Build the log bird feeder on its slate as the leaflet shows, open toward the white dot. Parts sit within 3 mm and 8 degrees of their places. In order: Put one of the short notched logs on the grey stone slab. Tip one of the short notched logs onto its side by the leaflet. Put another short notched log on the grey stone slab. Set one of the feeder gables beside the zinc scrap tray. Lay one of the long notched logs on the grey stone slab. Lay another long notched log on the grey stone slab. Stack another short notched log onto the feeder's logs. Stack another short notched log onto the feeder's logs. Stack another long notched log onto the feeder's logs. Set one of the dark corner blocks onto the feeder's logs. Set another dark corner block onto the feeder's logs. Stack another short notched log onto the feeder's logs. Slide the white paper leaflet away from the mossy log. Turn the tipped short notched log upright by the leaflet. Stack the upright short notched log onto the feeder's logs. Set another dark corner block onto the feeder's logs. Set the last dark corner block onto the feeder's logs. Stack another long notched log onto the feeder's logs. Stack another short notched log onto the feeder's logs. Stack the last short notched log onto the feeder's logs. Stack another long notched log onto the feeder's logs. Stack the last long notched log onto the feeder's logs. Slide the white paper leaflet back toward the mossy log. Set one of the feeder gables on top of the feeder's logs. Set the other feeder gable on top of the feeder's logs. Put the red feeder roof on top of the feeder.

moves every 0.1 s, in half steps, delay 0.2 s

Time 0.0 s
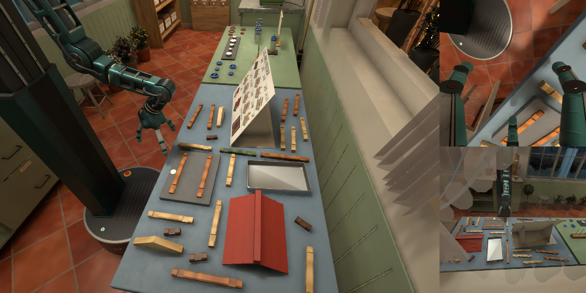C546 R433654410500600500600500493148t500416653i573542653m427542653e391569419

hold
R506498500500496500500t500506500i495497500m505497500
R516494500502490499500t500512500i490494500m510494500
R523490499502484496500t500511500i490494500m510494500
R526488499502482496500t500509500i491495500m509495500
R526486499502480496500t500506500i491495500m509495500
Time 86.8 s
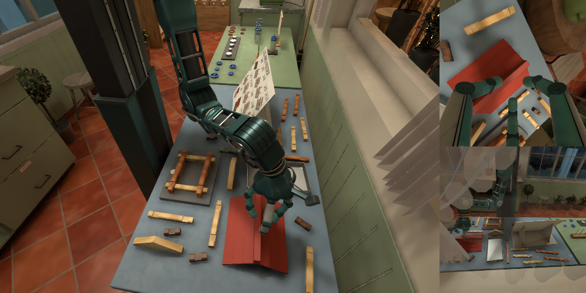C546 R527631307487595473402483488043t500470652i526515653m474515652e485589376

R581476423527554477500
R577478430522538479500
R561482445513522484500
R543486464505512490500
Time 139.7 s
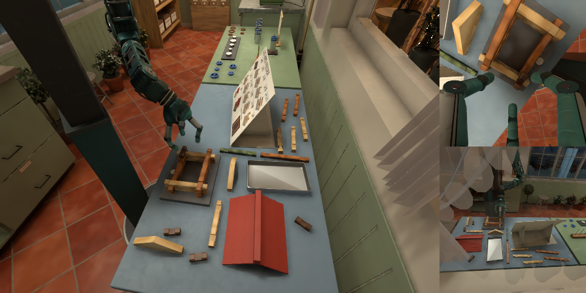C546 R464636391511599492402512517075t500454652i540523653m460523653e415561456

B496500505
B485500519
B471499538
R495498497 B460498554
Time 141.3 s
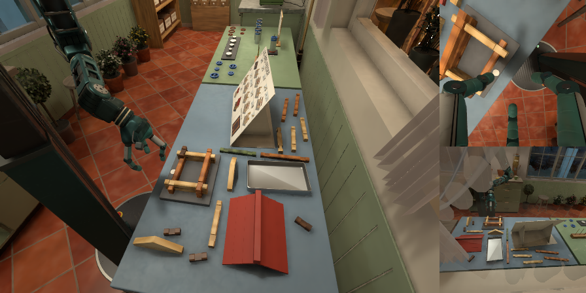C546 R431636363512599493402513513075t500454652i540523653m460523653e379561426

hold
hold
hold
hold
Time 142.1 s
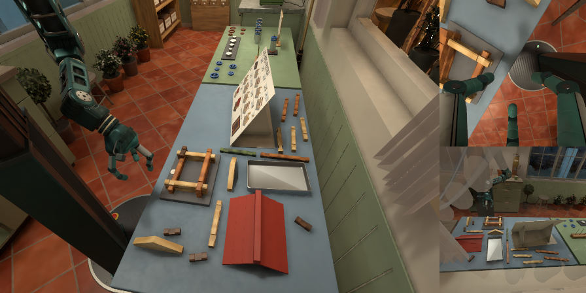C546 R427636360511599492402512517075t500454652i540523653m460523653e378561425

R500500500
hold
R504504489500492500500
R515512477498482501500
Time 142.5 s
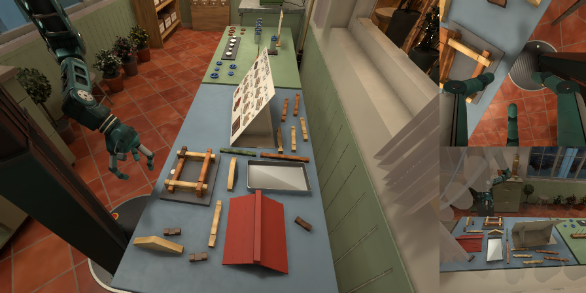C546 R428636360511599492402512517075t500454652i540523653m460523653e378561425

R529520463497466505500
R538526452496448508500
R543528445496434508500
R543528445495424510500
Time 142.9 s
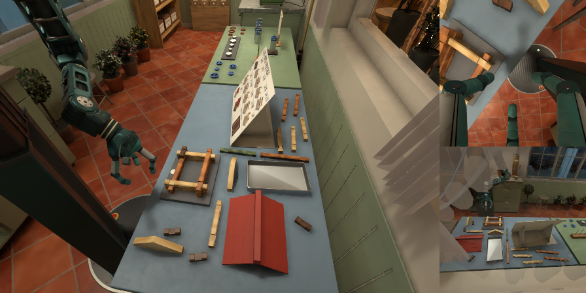C546 R432639355510599492401510498075t500454652i540523653m460523653e382568414

R541526447495420510500
R539524451495420510500
R539524451498420510500
R541524452499418511500
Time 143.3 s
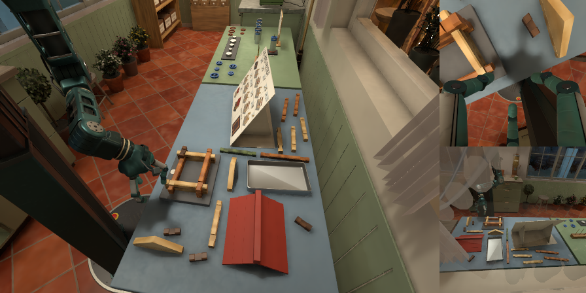C546 R440645343507599493416502446075t500454652i540523653m460523653e391576392

R543522448501418510500
R543522445505420509500
R541520447506428508500
R539518454505440506500
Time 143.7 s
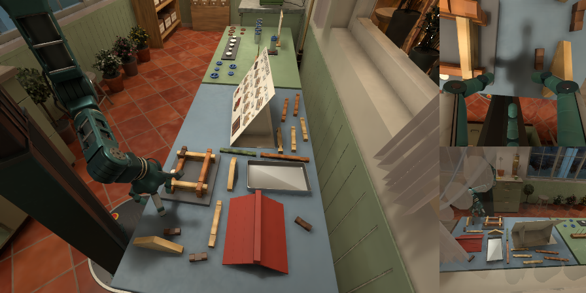C546 R449650333503600495461497408075t500454652i540523653m460523653e406576369

R530514464505458503500
R519508476504474502500
R508504488501488502500
hold
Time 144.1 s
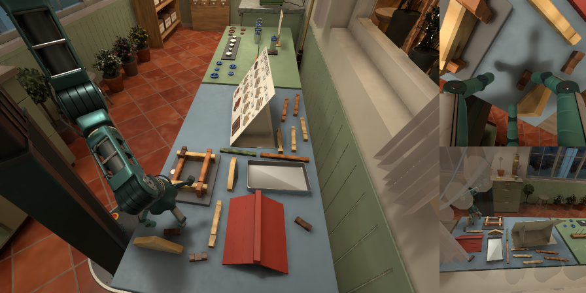C546 R456654324501600500499500400075t500454652i540523653m460523653e419571354

R500500500
hold
hold
hold
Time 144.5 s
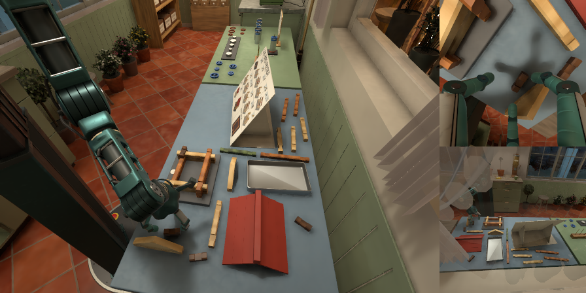C546 R457654323500600500503500400075t500454652i540523653m460523653e420570353

hold
R500516500i499499500m501500500
R501532502t500504500i494497499m506497499
R503538500t500502500i498499500m502499500
R503534500t500504499i496497499m504497499
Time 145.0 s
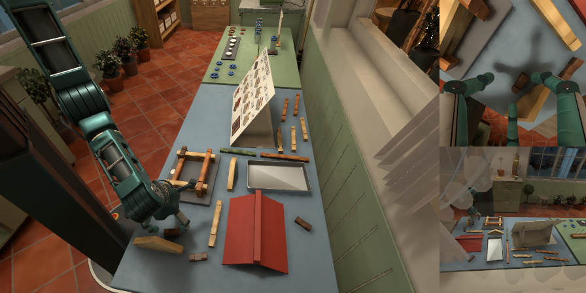C546 R457657323500600500502500400073t500455653i538522653m462522653e421569351

R500526500t500509499i490494498m510494498
R500516500t500505500i496498500m504498500
R498508501t500508501i494496501m506496501
R500502500t500500501i500500501m500500501
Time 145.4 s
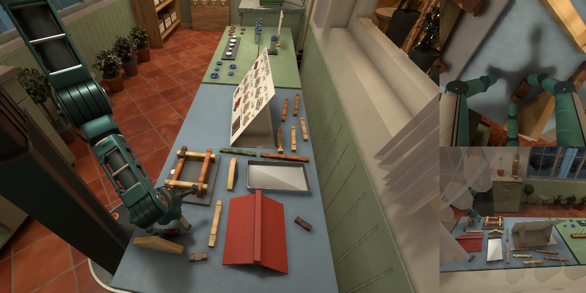C546 R457663323500600500502500400058t500463652i532518652m468518652e424567347

Rt500504499i493496498m507496498
Rt500508497i487492495m513493495
Rt500511496i483490494m517490494
Ri484491494m516491494
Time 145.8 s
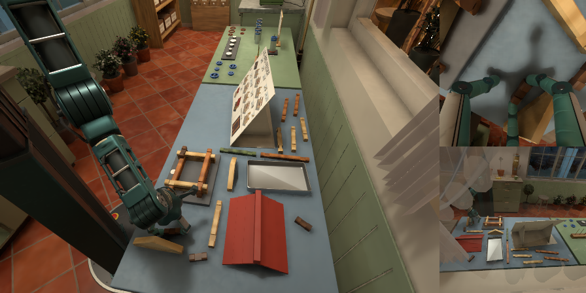C546 R457663323500600500502500400053t500468651i531518652m469518652e424567347

Rt500503499
hold
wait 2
R500488500
R501476502498500501500
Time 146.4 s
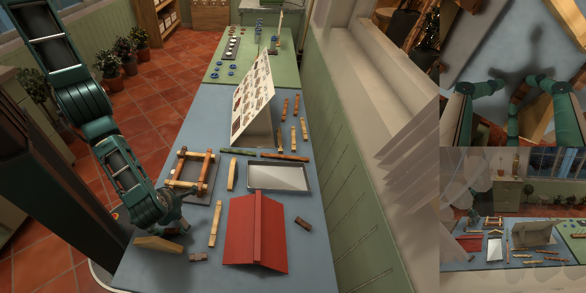C546 R457663323500600500502500400047t500475649i531518652m470518652e424567347

R502460506495506504500
R502452514492516506500
R502456530484536509500
R502468546475558511500
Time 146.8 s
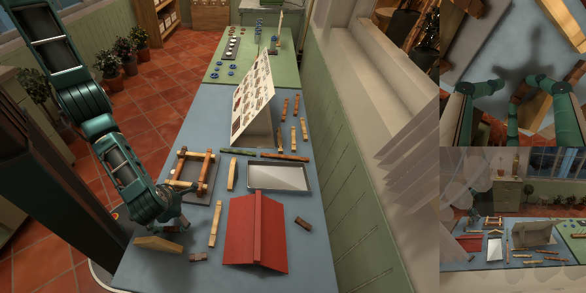C546 R458657323498600498499498400047t500475649i530518652m470518652e420571354

R503476553477572507500
R502480551480580498500
R502482548485582492500
R500482547490582488500
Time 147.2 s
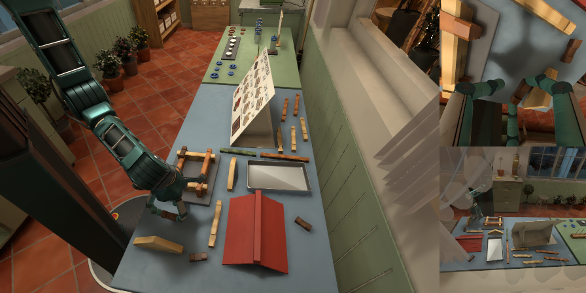C546 R458650332489598485459482411047t500475649i530518652m470518652e408576370

R499482543496582483500
R498482544500582482500
R498484544503582479500
R498488547504578473500
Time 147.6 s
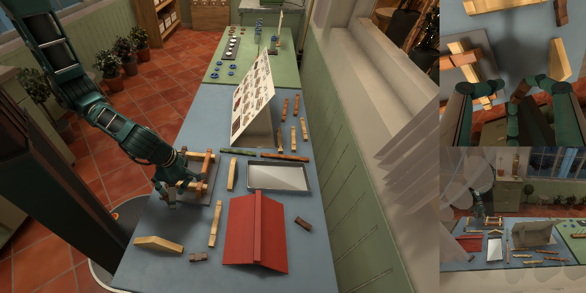C546 R458646342489598486414484452047t500475649i530518652m470518652e396577381

R495496546504570468500
R493502548504558468500
R495510541502538475500
R497514531499520483500
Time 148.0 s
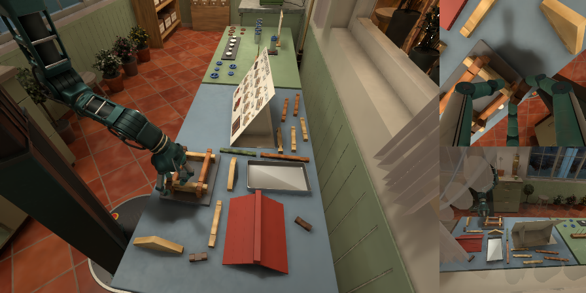C546 R458644351503600492400503503047t500475649i530518652m470518652e380574389

R500512518498508491500
R501506507500502497500
hold
hold
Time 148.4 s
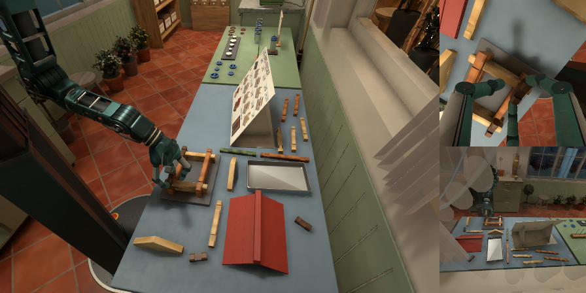C546 R457647357512599491402514517047t500475649i530518652m470518652e375573389

hold
hold
hold
R500506500501502502500
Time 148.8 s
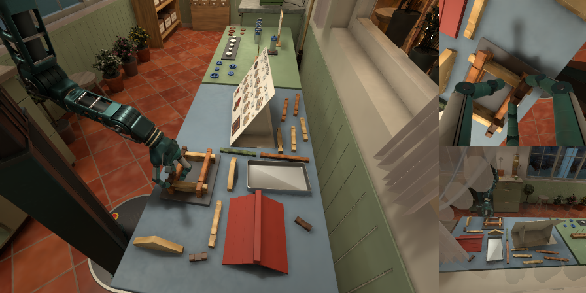C546 R457647357512599491402514517047t500475649i530518652m470518652e375573389

R502510499501502504500
R502512499
R503512500
R500508500
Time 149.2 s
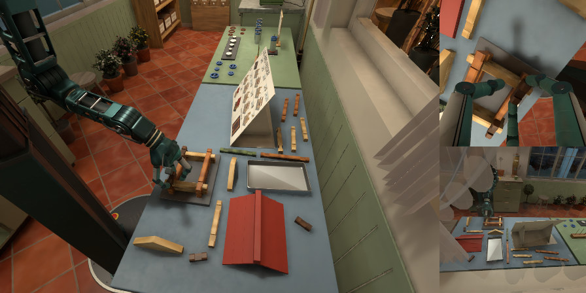C546 R457648357510599492402512518047t500475649i530518652m470518652e376573388

R499504498
R496502495
R496502493
R495502497
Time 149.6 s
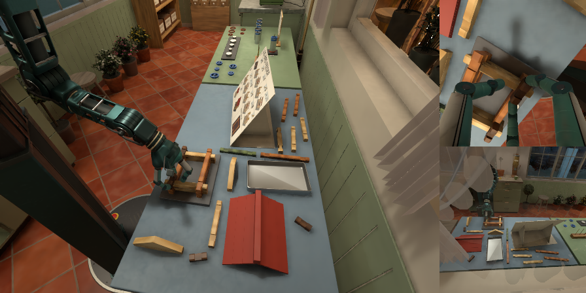C546 R457650357510599492402512518047t500475649i530518652m470518652e376573388

R494502500
R497502503
R501504504
R503504503
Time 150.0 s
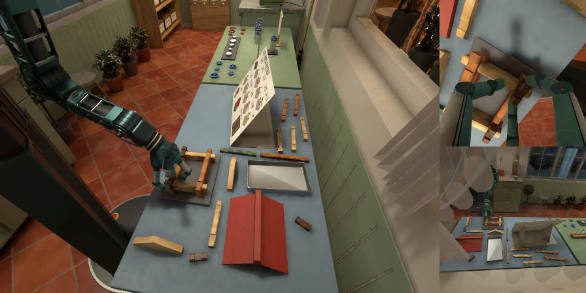C546 R457650356510599492402512518047t500475649i530517652m469518652e376573389

R506504500
hold
hold
hold
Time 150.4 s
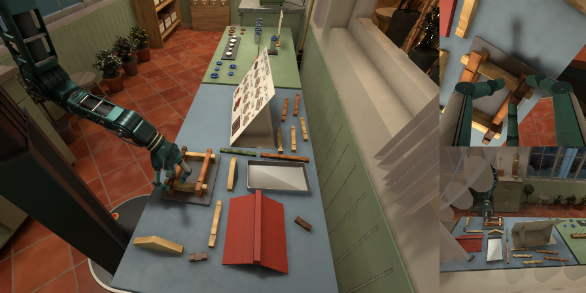C546 R457651357510599492402512518047t500475649i530517652m469518652e377574388

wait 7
Rt500499500i486492495m514492495
Rt500494502i492495498m508495498
Rt500487503i501501500m499500500
Rt500486503i505503501m495503501
Rt500490502m495503501
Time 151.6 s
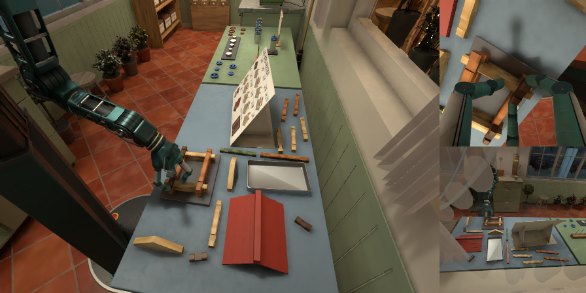C546 R457651357510599492402512518050t500471650i531518652m469518652e377574388

Ri504502501m495503501
Ri502501500m498501500
hold
R500494500t500496500i503502500m497502500
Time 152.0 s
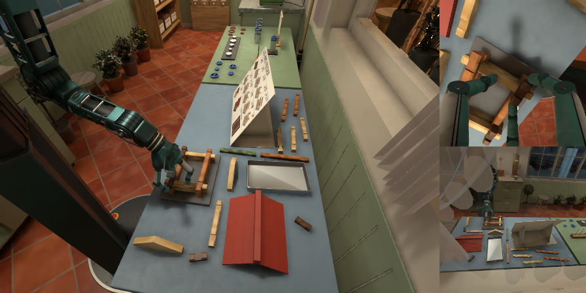C546 R457651357510599492402512518067t500459653i536521653m464521653e377574388

R500480500t500495500i504502500m496502500
R503466495t500506500i495497500m505497500
R514458483500500503500t500512500i489494500m511494500
R528460465501500504500t500513500
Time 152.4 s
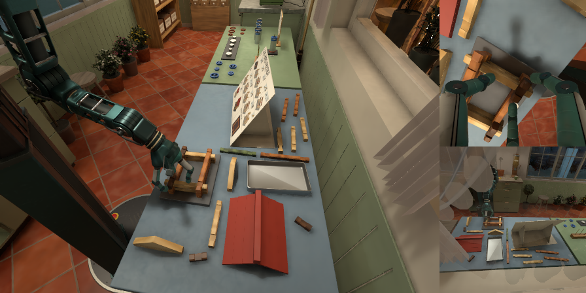C546 R457647356510599492402512518070t500457653i538522653m462522653e376573389

R549474440504500507500t500503499i496498499m503498499
R565490422506500510500t500507498i491495497m508495497
R575502410509500511500t500501500i499499500m501500500
R577514411509500511500t500505499i494497499m506497499
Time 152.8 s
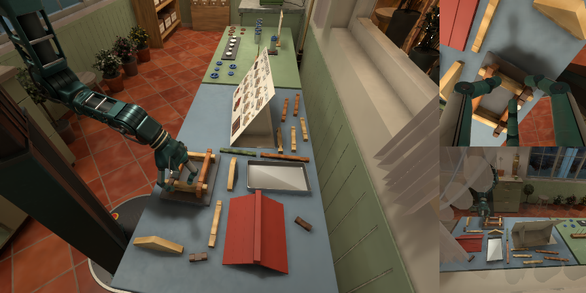C546 R466642345506600494402507518047t500468652i527516652m472516652e389576385

R576530420508500506500t500508498i490494497m510494497
R571542435505500503500t500499501i501501501m500500501
R557548456m496502502
R543542477
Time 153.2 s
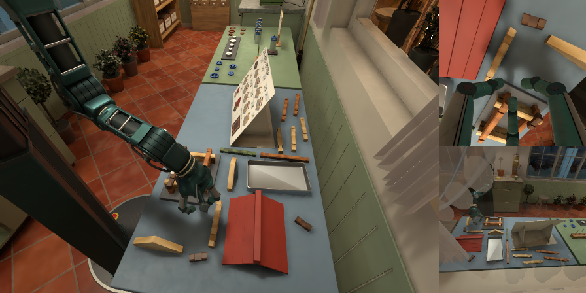C546 R482648329500600501402500518031t500475651i520511650m480512650e413575369

R526530491t500498500
R513516497
hold
hold
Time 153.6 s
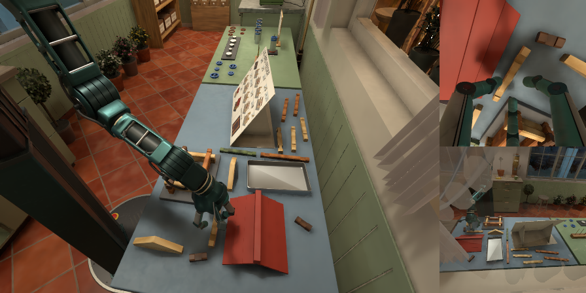C546 R489654325500600501402500518044t500470652i526515653m474515653e421573363

R500500500
hold
hold
hold
hold
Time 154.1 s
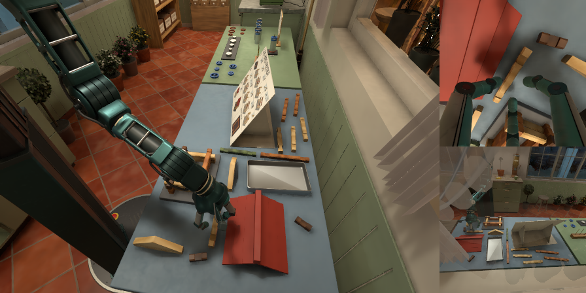C546 R489654325500600500402500518044t500470652i526515653m474515653e421573363

R500516500498500501500t500501500i499499500m501500500
R501534502t500503499i495497498m505497498
R501540502t500502500i498499500m502499500
R502534499t500504500i496498500m504498500
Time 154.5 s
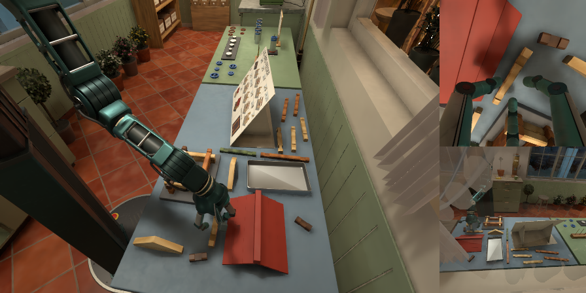C546 R489658325499600500402499518041t500471652i525514652m475514652e423572362

R500524497i497498501
R500514500t500504500i496498500m504498500
R498506501t500504500i496497500m504498500
Rt500504500i495497500m504498500
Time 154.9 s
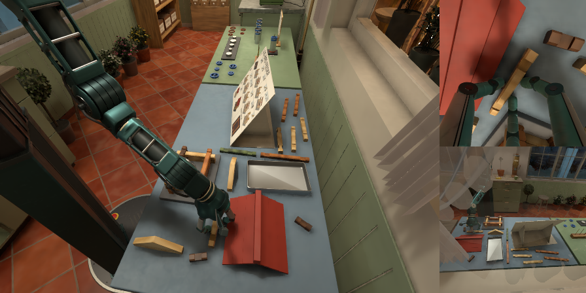C546 R489663325499600500402499518032t500475652i521512653m479512652e426570360

Rt500504500m504498500
Rt500499500i495497500m504498500
Rt500499500i500500499m504498500
Rm505497500
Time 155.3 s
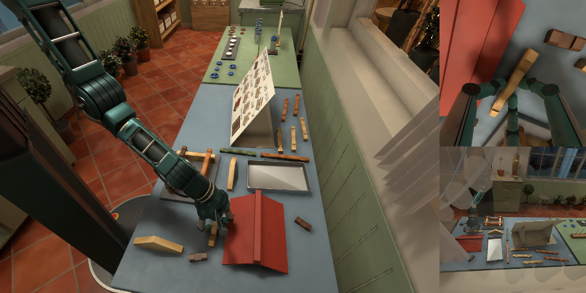C546 R489663325500600500402500518025t500477653i517510653m483510653e426570360

R500498500m505497500
R500486500m505497500
R501470502500498500500t500504499i497498499m503498498
R499450511506492500500t500506498i494497498m504497497
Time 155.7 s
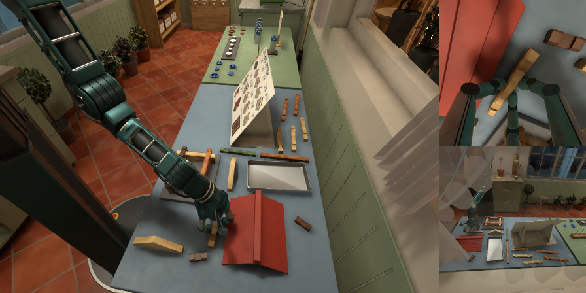C546 R489662325499600500402500518023t500476653i517510652m487508653e425571361

R496436527513484502500m503498497
R493434556521464506500t500506498m503498498
R491440582523442509500i498498499m503498498
R485452594516426510500i499499500m503497499
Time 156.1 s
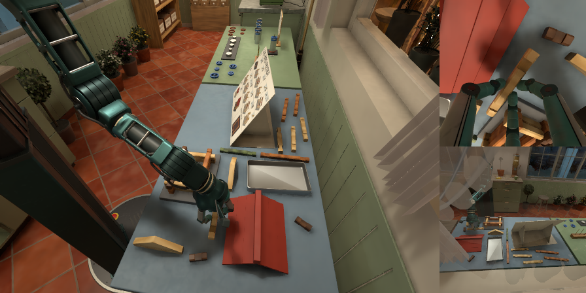C546 R488650331497600507400497504019t500476653i514508651m488507652e421573364

R482464596505420506500i499498500m502497499
R477474593496418501500i499498500m502497499
R473482589489418496500i499498499m502497498
R472488587486418493500i499498499m502497498
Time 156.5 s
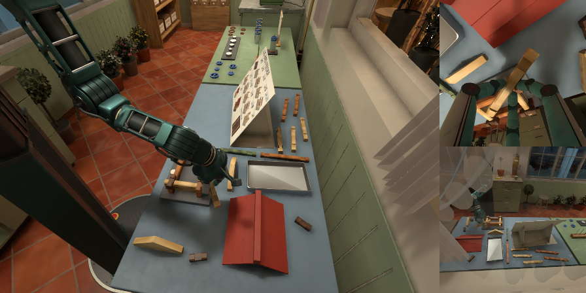C546 R484642351488599507413493451019t500477653i514508652m488507652e418574369

R469494590485420492500i499497499m502496499
R467500597488422492500i499497499m501496499
R463508602492426494500i499497499m501496499
R465516595497444500500i499497499m501496498
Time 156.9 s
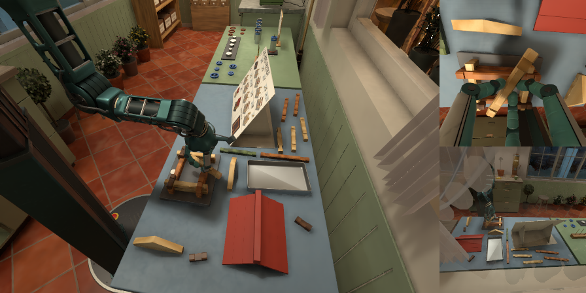C546 R478640369495599490454489412019t500477653i514508651m488507652e409576376

R472520579501466502500i499497500m501496499
R483520554504484502500i500497499m501496499
R489514533504494502500i500497499m501496499
R495508515i500497499m501496499
